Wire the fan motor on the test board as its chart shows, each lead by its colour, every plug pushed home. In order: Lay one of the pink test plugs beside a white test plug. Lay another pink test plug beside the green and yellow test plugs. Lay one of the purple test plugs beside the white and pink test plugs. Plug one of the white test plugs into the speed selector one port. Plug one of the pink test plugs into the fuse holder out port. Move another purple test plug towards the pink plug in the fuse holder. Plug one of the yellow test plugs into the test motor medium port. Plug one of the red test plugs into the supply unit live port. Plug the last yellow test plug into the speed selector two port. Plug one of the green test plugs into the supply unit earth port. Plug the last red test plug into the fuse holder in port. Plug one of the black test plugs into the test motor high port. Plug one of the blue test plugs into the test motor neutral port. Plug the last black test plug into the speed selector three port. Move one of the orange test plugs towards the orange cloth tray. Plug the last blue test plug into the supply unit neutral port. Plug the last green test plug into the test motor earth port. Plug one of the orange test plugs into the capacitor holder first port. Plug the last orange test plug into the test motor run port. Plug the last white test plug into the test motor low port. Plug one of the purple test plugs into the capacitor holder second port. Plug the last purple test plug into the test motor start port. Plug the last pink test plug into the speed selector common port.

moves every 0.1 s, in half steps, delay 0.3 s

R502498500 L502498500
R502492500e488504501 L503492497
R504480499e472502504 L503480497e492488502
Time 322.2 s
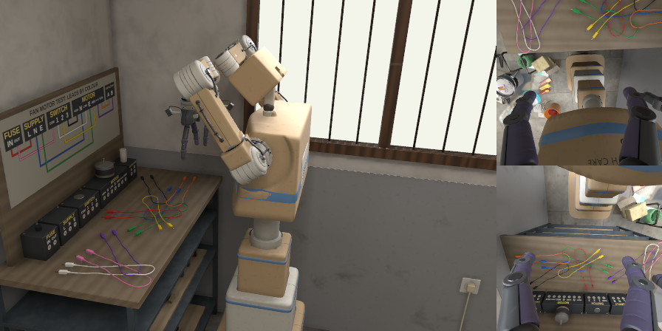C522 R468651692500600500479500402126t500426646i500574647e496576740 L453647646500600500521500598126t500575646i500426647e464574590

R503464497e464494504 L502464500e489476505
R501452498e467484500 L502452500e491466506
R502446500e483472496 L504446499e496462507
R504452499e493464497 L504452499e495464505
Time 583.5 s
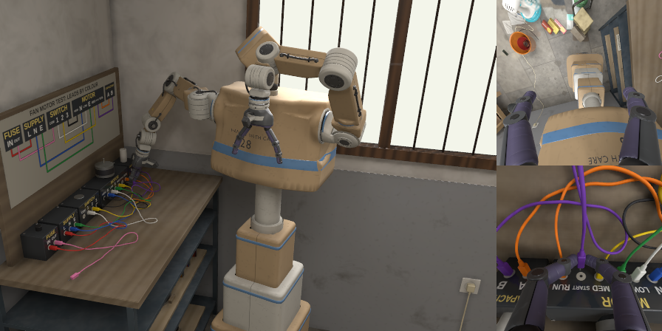C522 R375730752467594507479500402006t500491646i500514647e429617751 L510629589500600500410500544126t500575646i500426647e564561582

R475498503500500502500
R481496504
R490496503t500518491i500472485
R488496503t500521489i500467482
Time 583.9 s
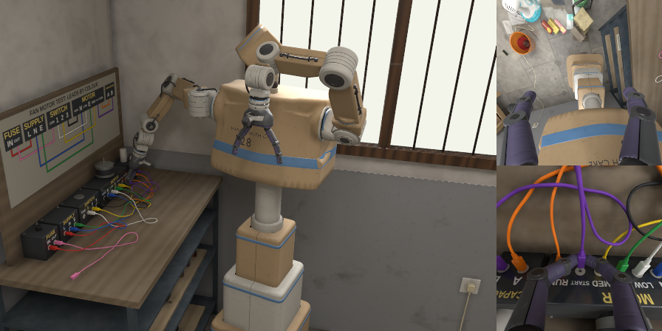C522 R369730752465593508479500402006t500491646i500514647e427618750 L510629589500600500410500544126t500575646i500426647e564561581

R490498501t500524486i500463477
R488498501t500527483i500459473 L502498500
R484498502t500530481i500456469
R480498502t500532478i500453464
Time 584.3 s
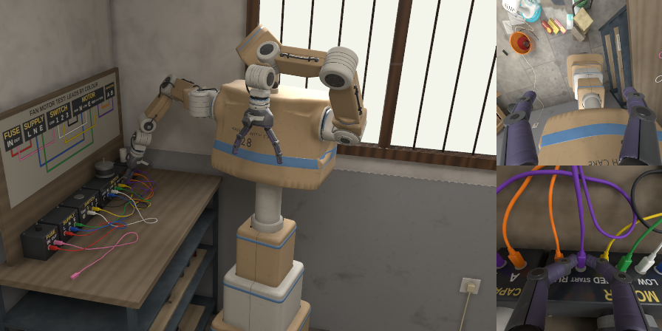C522 R368730753465593508479500402005t500492645i500514647e426619749 L510629589500600500410500544126t500575646i500426647e564560581

R476498501
R476496501
R482498502
hold
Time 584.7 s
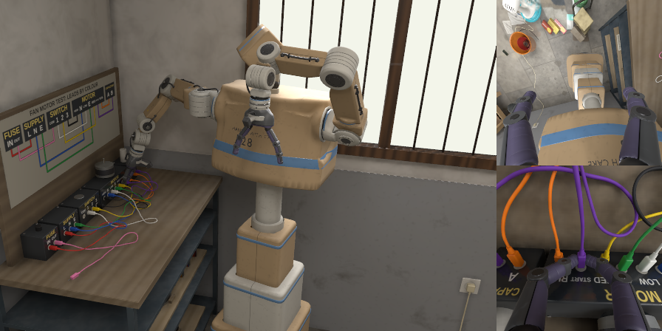C522 R367730753465593507479500402005t500492645i500513646e424619749 L510629589500600500410500544126t500575646i500426647e564560581

hold
R496496500
R506494499
R508494499
hold
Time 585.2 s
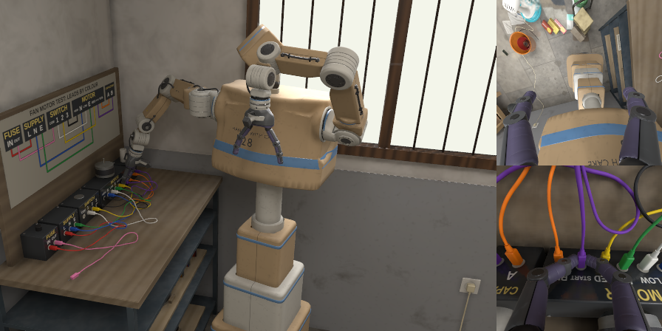C522 R367730753465593507479500402005t500492645i500514646e424619749 L510629589500600500410500544126t500575646i500426647e564560581

Rt500528483i500458472
Rt500522488i500465480
Rt500515493i500475489
Rt500506498i500491497
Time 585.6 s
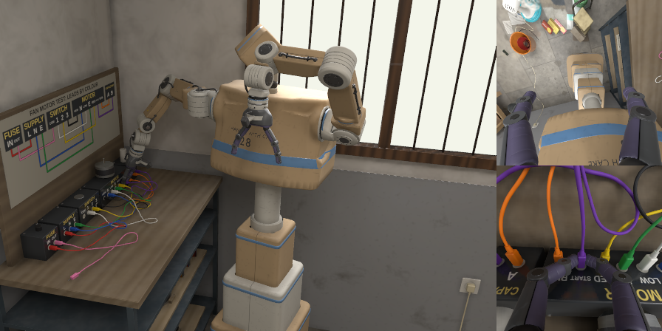C522 R367730753464593508479500402005t500492645i500513646e425619749 L509629589500600500410500544126t500575646i500426647e564561581

Rt500500499i500501500
Rt500498499i500503499
R506492499t500496499i500504499
R517472496t500481500i500516499
R525450489i500516500
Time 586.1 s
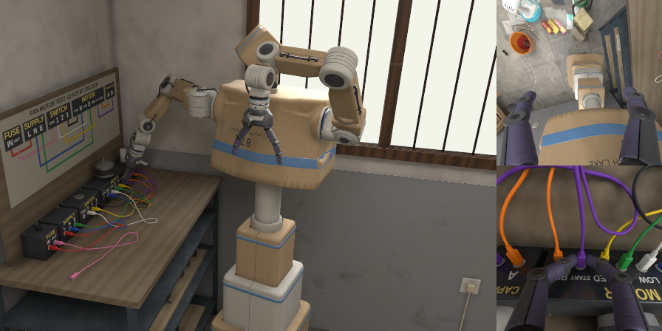C522 R367730753464593508479500402009t500490646i500515647e426618749 L510629589500600500410500544126t500575646i500426647e564561580

R527444459t500488500i500509500
R523448424500496500500t500497500i500501500
R511468401500488500500
R500490391500482502500
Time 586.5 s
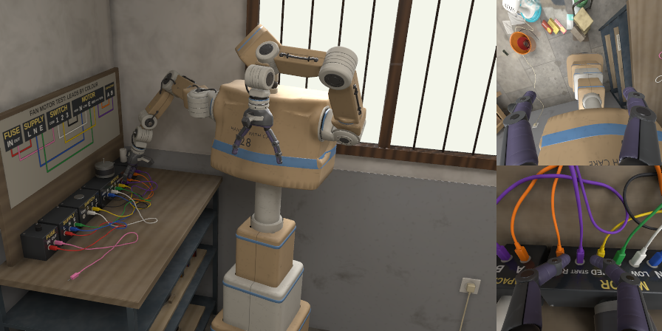C522 R371723751464593508479500402040t500473646i500529647e429610751 L510629589500600500410500544126t500575646i500426647e564561581

R495500387500476502500e460512479
R495500387500472500500e455516475
R496498387498472500500e451518470
R496498387498472502500e449520466
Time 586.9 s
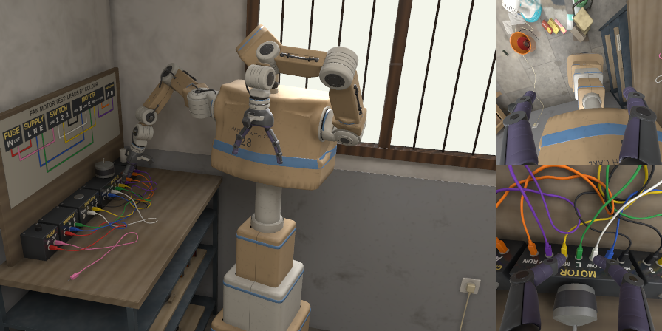C522 R372718728463593505489500401040t500472646i500528647e423608748 L510629589500600500410500544126t500575646i500426647e564561581

R496500387500470502500e444522458
R496500389500470502500e443522451
R494498389500472502500e446524446
R496498389500472502500
